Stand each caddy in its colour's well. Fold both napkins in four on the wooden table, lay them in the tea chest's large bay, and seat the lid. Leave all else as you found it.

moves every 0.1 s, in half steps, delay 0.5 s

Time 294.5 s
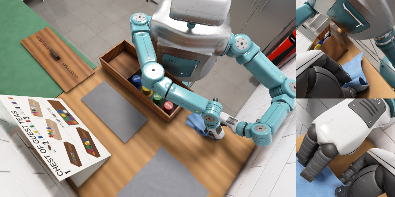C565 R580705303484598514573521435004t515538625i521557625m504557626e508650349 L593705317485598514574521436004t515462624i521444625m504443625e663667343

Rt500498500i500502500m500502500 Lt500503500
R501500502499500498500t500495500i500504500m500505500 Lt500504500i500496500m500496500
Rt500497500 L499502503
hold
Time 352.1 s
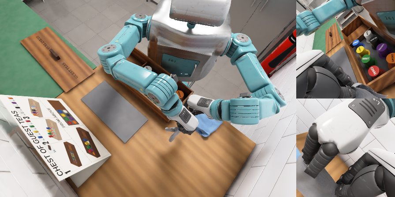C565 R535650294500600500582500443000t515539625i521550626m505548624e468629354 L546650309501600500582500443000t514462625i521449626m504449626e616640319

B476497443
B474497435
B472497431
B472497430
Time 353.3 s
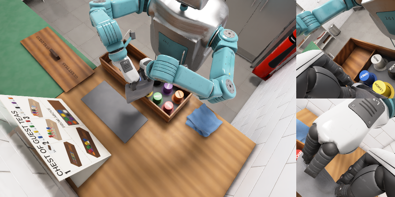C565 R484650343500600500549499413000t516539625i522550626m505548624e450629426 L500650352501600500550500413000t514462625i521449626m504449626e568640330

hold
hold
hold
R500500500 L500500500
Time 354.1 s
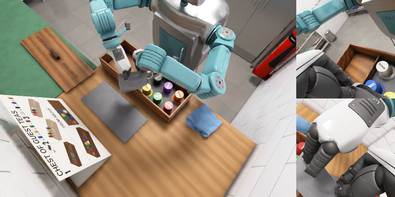C565 R479650350500600500545500410000t516539625i522550626m505548624e450628435 L496650358500600500545500411000t514462625i521449626m504449626e563640333

hold
hold
hold
hold
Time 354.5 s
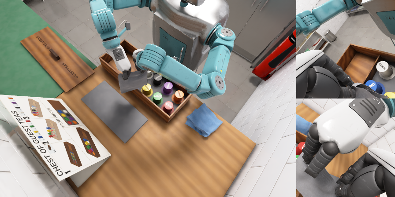C565 R479650350500600500545500410000t516539625i522550626m505548624e450628435 L496650358500600500545500411000t514462625i521449626m504449626e563640333

hold
R496500506500498500500 L497500508500498500500
R492500517500496500500 L492500517500496500500
R488500527500494500500 L487500530500494500500
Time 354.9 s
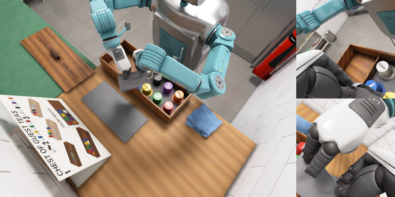C565 R479650350500600500545500410000t516539625i522550626m505548624e450628435 L496650358500600500545500411000t514462625i521449626m504449626e563640333

R482500534500492500500 L482500539500494500500
R479500542500492500500 L479500546500492500500
R477500547500490500500 L477500552500490500500
R479500551502488499500 L476500554500490500500
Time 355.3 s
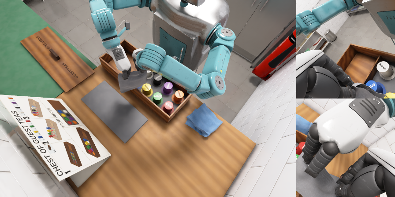C565 R479650351500600500546500411000t516539625i521550626m505548624e449628436 L495650359500600500546500411000t514462625i521449626m504449626e562640333

R477500552502488499500 L476500554500490500500
R477500552500490500500 L474500555500490500500
R477502552500490500500e477504543 L475500557500488500500e480486513
R479502551500488500500 L475500557500488500500
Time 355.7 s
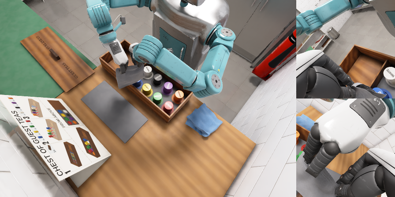C565 R475650360500600499551499414000t516539625i522550626m505548624e443630443 L491650369500600500551500414000t514462625i521449626m504449626e559640334

R479500551500488500500 L477500556501490502500
R479502551502490499500 L476502554501490502500
R479502551502490499500 L477504556500490500500
R482504554500488500500 L477504558500490500500
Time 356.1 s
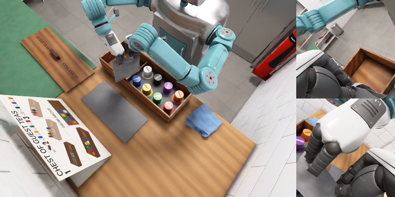C565 R470650371500600500558500418000t515539625i521550626m505548624e437633451 L486650380501600500558499419000t514462625i521449626m504449626e554638338

R481504556500488500500 L477502558500488500500
R481504556502488499500 L478504560500488500500
R483506556503488501500 L479506562501488502500m502515492e475482527
R484510553501488502500 L481508561501490502500
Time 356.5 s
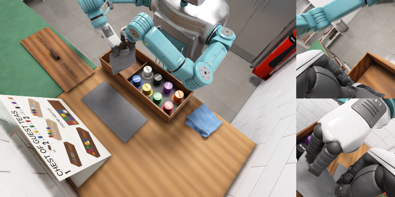C565 R466651382500600500564500423000t515539625i521550626m505548624e433635460 L481651392500600500564500423000t514462625i521449626m504449626e548636342

R484512548500488500500 L481510556500490500500t507458477
R486520539500490500500 L482516547500490500500
R486530528502492499500e495514533 L483522536501490502500
R487544521502494499500 L486538528501492502500
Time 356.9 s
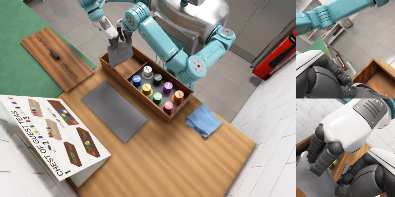C565 R462652394500600500571500429000t515539625i521550626m505548624e430638469 L476652405500600500570500429000t514461625i521449626m503450626e543633347

R486552517500496500500 L484554524
R483552516 L482558523502498499500m503515491e490516507
R479548518 L479552522e493496510
R479540518 L480542520e491486515
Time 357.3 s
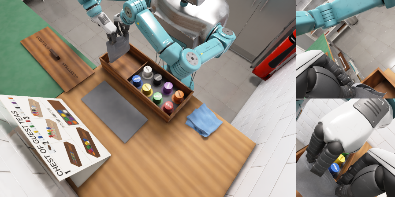C565 R459656402500600500575500434000t515539625i521550626m505548624e429642477 L472655415500600499575500434000t514461625i521449626m503451626e538632352

R480532515 L482534519e493486514
R485522511 L486526513e494488511
R490516507 L491518508e495492509
L495510504500500500500
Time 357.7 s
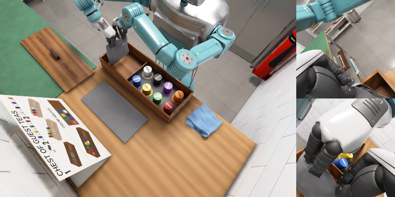C565 R456666406500600500577500436000t515539625i522550626m505548624e428647484 L468666420500600500577500436000t514461625i521449626m503451626e535634354

R497502499
hold
hold
hold
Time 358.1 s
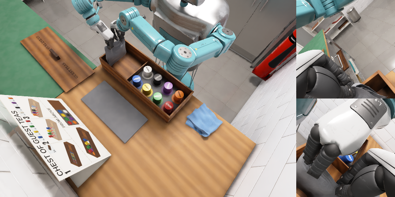C565 R453672409500600500577500436000t515539625i522550626m505548624e428649488 L465672423500600500577500436000t514461625i521449626m503451626e534632357

hold
hold
hold
R500506496 L502504499e504494498
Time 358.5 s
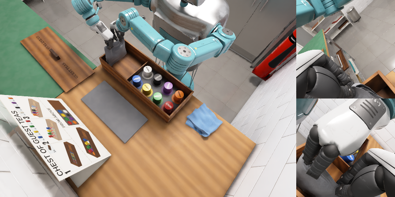C565 R452672410500600500577500436000t515539625i522550626m505548624e428650488 L464672423500600500577500436000t514461625i521449626m503451626e534631357

R500512496 L503512497e504492498
R502522495 L505520496
R503528492 L508528492
R508530488 L511530491
